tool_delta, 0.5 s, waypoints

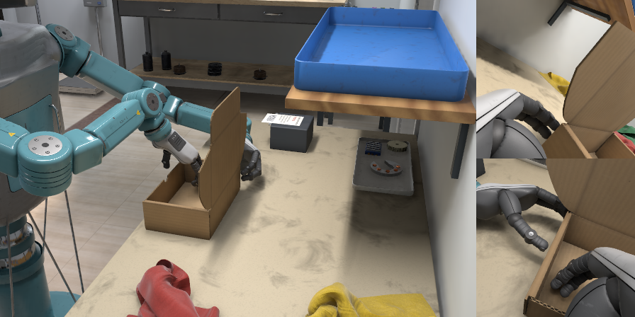R -145 575 1127, -13 89 44, 89 31 -35, 70, tips 15 4 125, 22 89 126, 4 90 125. L -21 568 1128, -55 14 -82, -83 -3 55, 70, tips 15 -5 125, 21 -90 126, 4 -90 125. Base. Camera 621, 0 43 90, 100 1 0

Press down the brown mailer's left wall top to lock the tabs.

R528496451485480489500t500500500i500500500m499501500 L501500500501499500501t500501500i500501500m500500500 B500500500
